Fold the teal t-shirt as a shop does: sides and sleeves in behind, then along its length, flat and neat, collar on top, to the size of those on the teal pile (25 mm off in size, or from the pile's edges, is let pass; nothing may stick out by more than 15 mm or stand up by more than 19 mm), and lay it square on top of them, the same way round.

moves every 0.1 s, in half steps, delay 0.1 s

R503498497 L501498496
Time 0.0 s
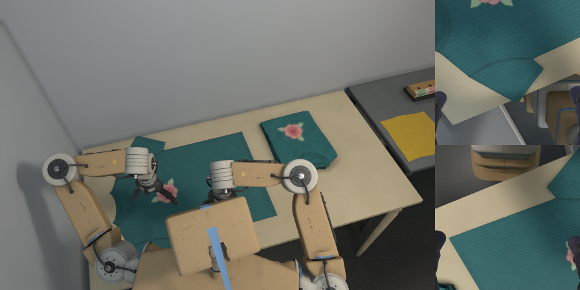C553 R500776383500600500401500513126t500426646i500574647e552700371 L439779397500600500599500487126t500575646i500426647e390702380

B501497505
B504489517
L505496497 B508480532
B511471546
R505498498 B515463559
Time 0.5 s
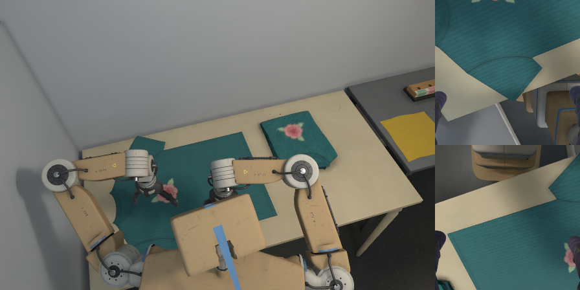C553 R502776386500600500400500504126t500426646i500574647e555700378 L440779394500600500600500496126t500575646i500426647e393702373

B517458567
B518457569
B518457569
B516462562
B513467552
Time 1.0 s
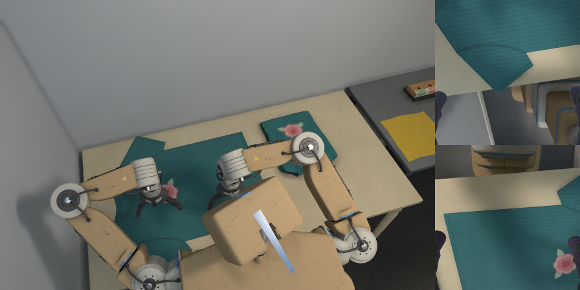C553 R507776392500600500402500479126t500426646i500574647e559700397 L445779385500600500598500521126t500575646i500426647e404703352

B510475539
B506485523
hold
hold
hold
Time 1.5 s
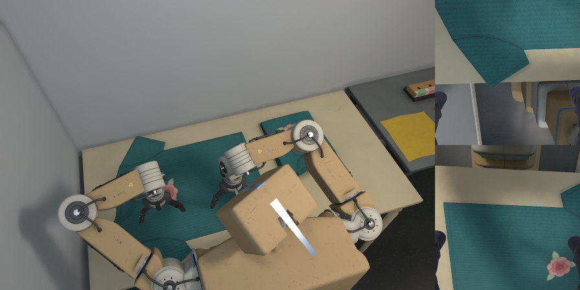C553 R508776395500600500404500472126t500426646i500574647e560700404 L447779383500600500596500528126t500575646i500426647e409703347

hold
hold
hold
hold
hold
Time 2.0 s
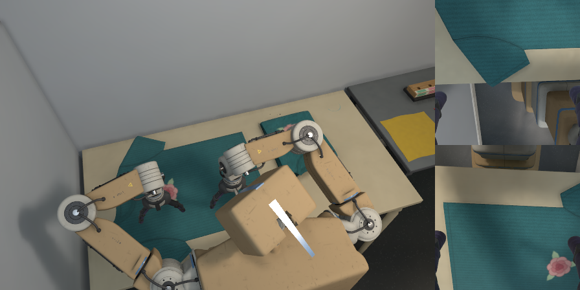C553 R508776395500600500404500472126t500426646i500574647e560700404 L447779383500600500596500528126t500575646i500426647e409702347

E499500
E486500
E459499
E430498
E413497
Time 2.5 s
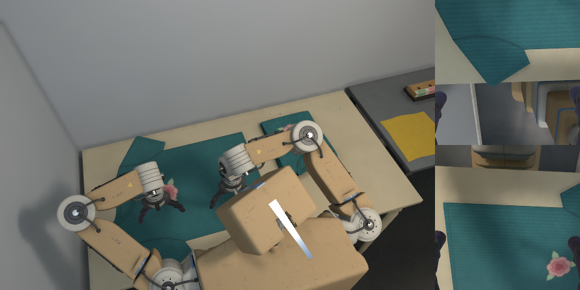C553 R508776395500600500404500472126t500426646i500574647e560700404 L447779383500600500596500528126t500575646i500426647e409702347

E417497
E443498
hold
hold
hold
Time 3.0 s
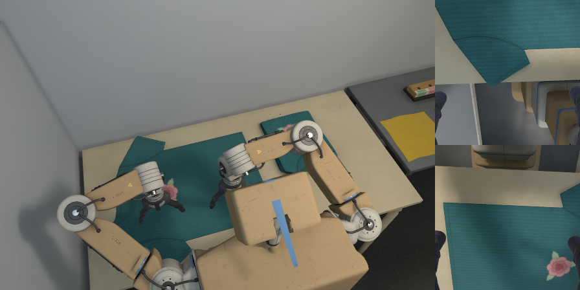C553 R508776395500600500404500472126t500426646i500574647e560700404 L447779383500600500596500528126t500575646i500426647e409702347

hold
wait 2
R507504504500494500500t500501500i500499500 L498504499500494500500t500499500i500501500
R514512510500490500500e510498507 L491510502500488500500e498502499
R517516513500486500500t500506502i500492503e517494507 L488514505500486500500t500494502i500509503e497500497
R518518516500482500500t500503500i500497500e517492505 L486516504502484501500t500497500i500503500e497502497
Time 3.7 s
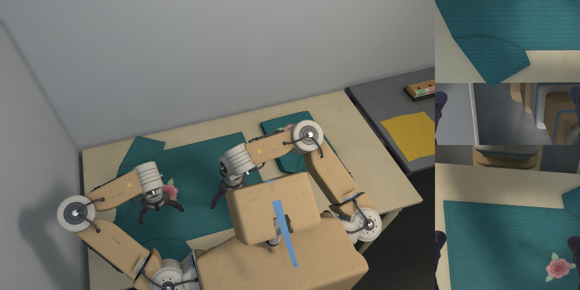C553 R510778397500600500406500467126t500427646i500572647e562700405 L445780383500600500594500534126t500573646i500427647e408703346

R520520518500480500500t500507502i500489503e517492505 L484518506500480500500t500493502i500511503e497504495
R521522521499480502500t500501499i500500498e519494507 L481520507500480500500t500499499i500501499e497502495
R523524523499478502500t500504501i500494501e519502514 L479524507502478501500t500496501i500507501e497500497
R524528524500474500500t500513502i500481503e516510517 L477526506502474501500t500487502i500519502e497502497
R526530526500472500500t500501500i500499500e515514519 L475528507500472500500t500499500i500500499
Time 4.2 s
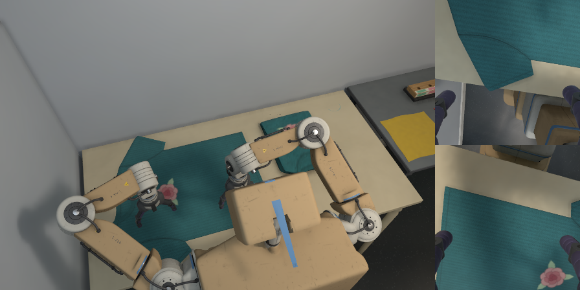C553 R514784403500600499414500449114t500434648i500564648e567699408 L439787386500600500586500551113t500567647i500437649e407703345

R530532527500472500500t500507501i500488501e517516520 L473528509500472500500t500492501i500511501
R529534529502470501500t500496497i500508496e519516520 L472530511501470502500t500503497i500492497
R530536532502470501500t500504500i500496500e518516518 L472532511501468502500t500497500i500505500
R530536532500468500500t500499498i500506497 L470534510502468501500t500501498i500494497
R532538532500466500500t500508500i500492500 L468536510500466500500t500493500i500508500
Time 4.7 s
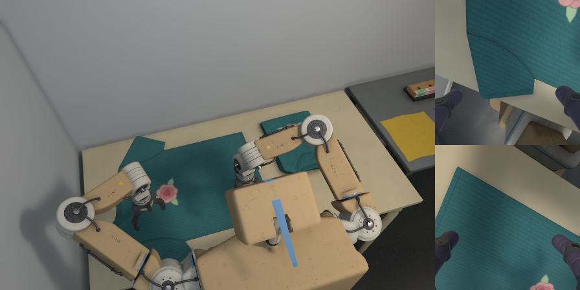C553 R521795411500600500432500427100t500440648i500557649e573703413 L431796389500600500568500573100t500560647i500444649e404709346

R532538532500466500500t500502499i500502498 L468534510500466500500t500498498i500498498
R532538534500466500500t500508500i500493500 L468534510501466502500t500492500i500509500
R532538534502468501500t500517499i500478499 L468536510501466502500t500499499i500499499
R534540535501466502500t500501500i500497500 L468538512502466501500t500493500i500511500
R532538534499466502500t500510499i500484498 L470534512502468501500t500499499i500499499
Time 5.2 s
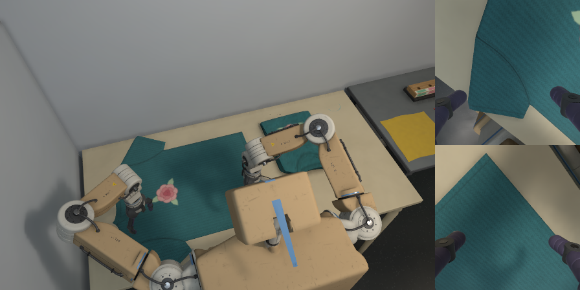C553 R529806421500600500458500409072t500454647i500543648e578709418 L421807392500600499541501591089t500553646i500448647e402717347

R532538532500466500500t500495499i500508499 L470534510501466502500t500495501i500510500
R530536532502468501500t500498499i500506499 L470534510501466502500t500499500i500498499
R529534531502470501500t500497500i500507500 L470532510502470501500t500495500i500510499
R529534531502470501500 L470532510502470501500t500498500i500499500
R527532529502470501500i500499500e515530513 L473530509500470500500t500496500i500509500
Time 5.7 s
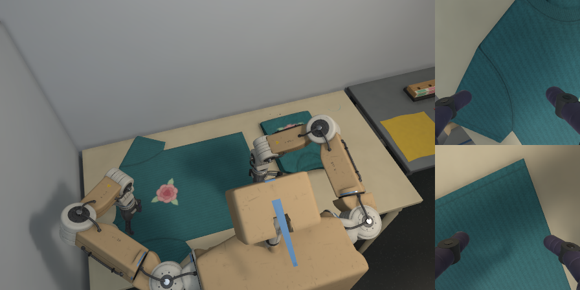C553 R537817430500600500488500401079t500451646i500547647e582715421 L412817395500600500511500599075t500548646i500456646e401723348

R526530526500472500500t500506500i500491500e516540515 L475526507500474500500t500498500i500498500
R526530526500474500500t500504500i500496500e515538513 L477526508501476502500t500497500i500500499
R524528524502476501500t500509499i500487499e518534511 L479524509501476502500i500498500
R521522521502478501500t500502500i500499500e514530508 L481520507502478501500t500497500i500501500
R520520518500480500500t500504500i500494500e509526507 L482518505502480501500t500497500i500507500
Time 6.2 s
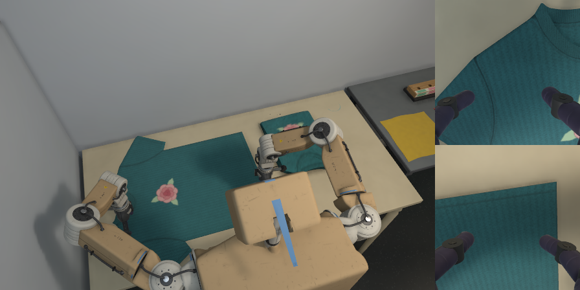C553 R543825438500600500514500401063t500459646i500538646e587724425 L405826398500600500487500599071t500544646i500457646e402729351

R516520515500484500500t500499500i500503500e505526505 L484516504500482500500i500502500
R515516515502486501500i500503500e503522503 L487514502500484500500t500495500i500507500
R514514510502488501500e507518504 L491512502501488502500t500499500i500498500
R509506505500492500500e503512503 L496504501501494502500t500501500
R506500502
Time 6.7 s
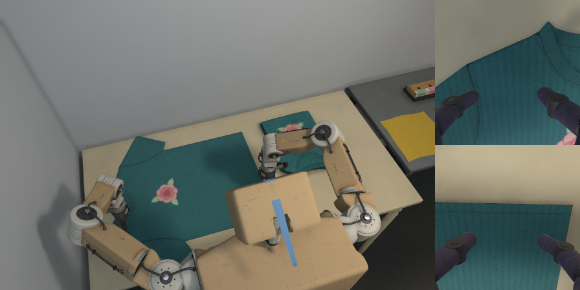C553 R547830442500600500527500404065t500459646i500541647e589728426 L401830400500600500473500596062t500540646i500462646e402731352

hold
L502496499500500500500
hold
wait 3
R503496497 L505494497
L505492495
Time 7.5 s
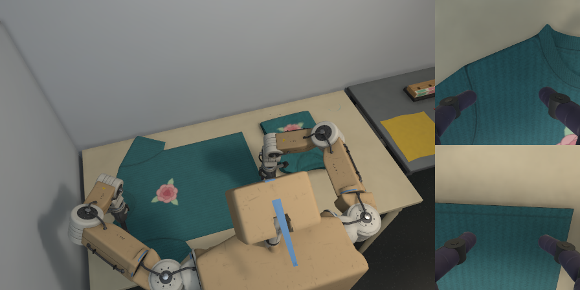C553 R547830442500600500528500404066t500459646i500541647e589728426 L401830400500600500472500596066t500542646i500459646e402732352

R503496497 L505494497
hold
hold
R503502497 L503500497t500499500
R503506497t500501500i500499500 L501506496i500501501
R504514499t500504500i500493500 L499512498t500496500i500507500
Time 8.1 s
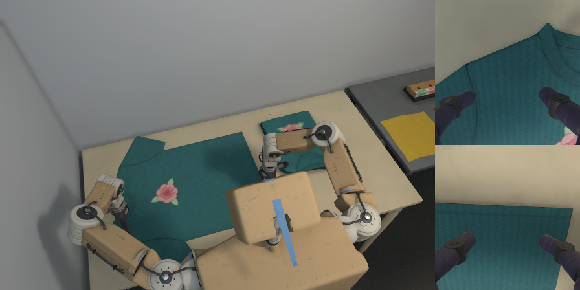C553 R547831442500600500528500404066t500459646i500541647e589729426 L401831399500600500472500596066t500541646i500459646e402732352

R502520499t500503500i500497500 L499518498t500497500i500503500
R502526499t500507500i500490499 L499524496t500493499i500510499
R502528499t500501500i500499500 L499528496t500499500i500501500
R503532497t500504500i500494500 L499530498t500499500
R503532497t500501500i500501500 L497530497t500499500i500499500
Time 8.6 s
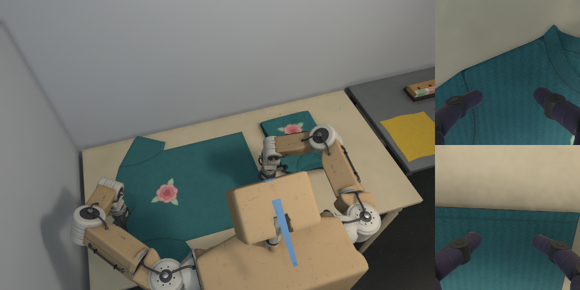C553 R547838442500600500528499404053t500464646i500534646e587734426 L400838399500600500472500596054t500536646i500466646e403737354

R502532499t500501500i500501500 L497530497t500499500
R502530499t500501500i500501500 L497528497i500501500e507532506
R505526497 L499526498t500496499i500507499
R502522499i500499500 L499522496t500499500i500500501
R502516499 L501514496t500495499i500506499
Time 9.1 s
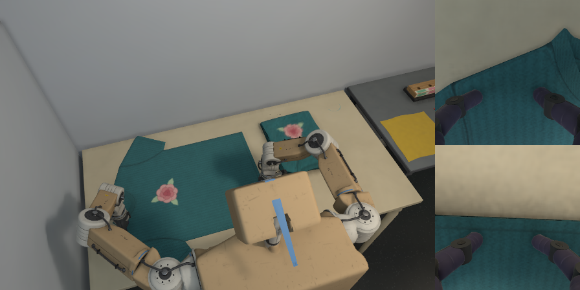C553 R547846442500600499528499404051t500466646i500534646e586741425 L399846399500600500472500596049t500534646i500468646e404743355

R502508499 L501506498t500500501i500498501
R502502499 Li500499500
L503498497
Lt500501500
hold
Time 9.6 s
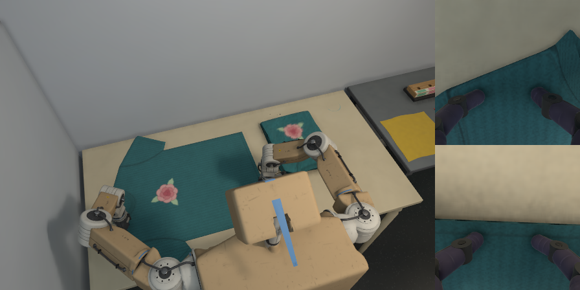C553 R547849442500600500528500404050t500466646i500533646e585742425 L399848399500600500472500596049t500533646i500467647e405744355

R502498499 L502496499
R502500499 L502498499
R502504499 L502502499
R502504499 L500504500
R502506499 L500502500
hold
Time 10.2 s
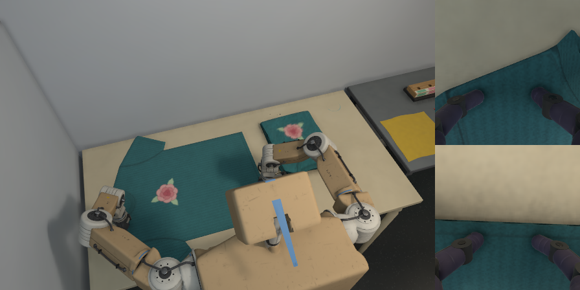C553 R547849442500600500528500404050t500466646i500533646e585742425 L398849399500600500472500596050t500533646i500467646e405745356

hold
Rt500504500i500494500 L501502498t500496499i500506499
Rt500514497i500479495 Lt500487497i500519496
Rt500524493i500465488 Lt500479494i500531491
Rt500524492i500467487 Lt500479494i500529490
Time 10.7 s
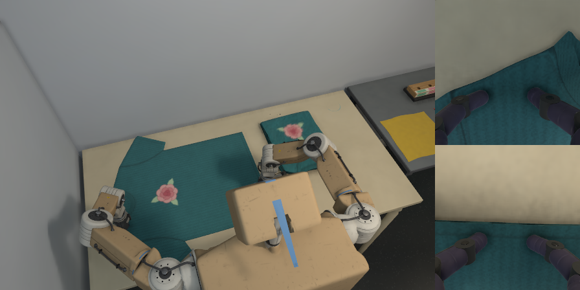C553 R547850442500600500528500404020t500479643i500516642e585743425 L398850399500600500472500596023t500522643i500482643e405745356

Rt500514497i500484496 L503498497t500488498i500514497
Rt500503501i500499503 Lt500497501i500501502
Rt500501502i500503504 Lt500500502i500496504
Rt500500502i500504504 Lt500500502i500496503
Rt500499502i500504503 Lt500501502i500495503
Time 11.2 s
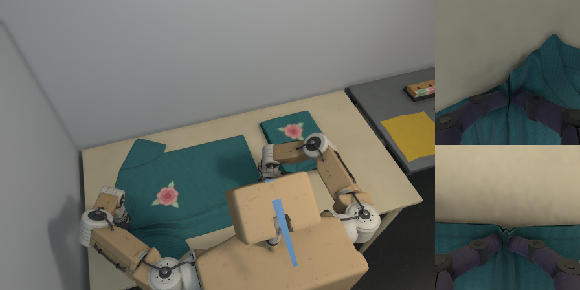C553 R547850442500600500528500404005t500487643i500509642e585743425 L398850399500600500472500596005t500513643i500491642e405745356

Rt500493502i500509503 Lt500507502i500490503
Rt500487503i500515503 Lt500513502i500485503
Rt500485503i500517503 Lt500514502i500485502
Rt500486503i500516503 Lt500513502i500487502
Rt500488502i500514502 Lt500510502i500489502
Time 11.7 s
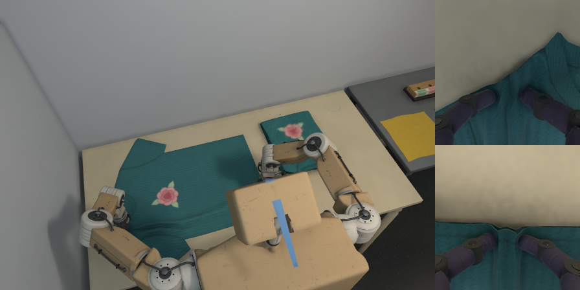C553 R547849442500600500528500404029t500477645i500522645e585743425 L398849399500600500472500596032t500524645i500476645e405745356

Rt500490502i500512502 Lt500509502i500491502
Rt500491502i500510502 Li500492502
Rt500502500i500496500 Lt500497500i500504500
Rt500515496i500479494 Lt500484496i500522494
Rt500526491i500465486 Lt500474491i500536485
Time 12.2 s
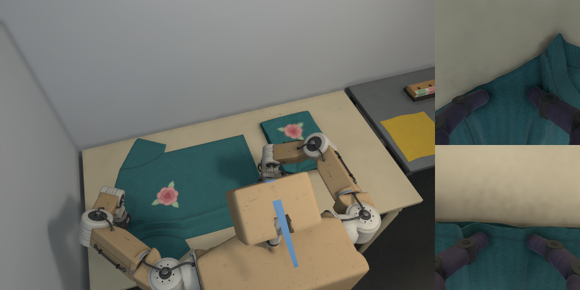C553 R547849442500600500528500404031t500475645i500523645e585743425 L398849399500600500472500596031t500525645i500477645e405745356

Rt500527489i500463482 Lt500473489i500537482
Rt500515495i500480492 Lt500485495i500519492
Rt500507499i500491498 Lt500493499i500507499
Rt500503501i500496501 Lt500497501i500502502
Rt500502501i500499501 Lt500499501i500500502
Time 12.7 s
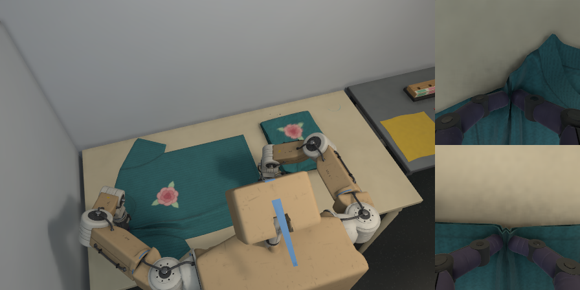C553 R547850442500600500528500404004t500487643i500508642e585743425 L398850399500600500472500596002t500512643i500494642e405745356

Rt500501501i500499501 Lt500500501i500499502
Rt500497502i500505502 Lt500504501i500493502
Rt500492502i500510503 Lt500509502i500488503
Rt500490502i500512503 Lt500510502i500486503
Rt500489503i500512503 Lt500510502i500488502
R502502499t500491502i500511502 Lt500508502i500490502
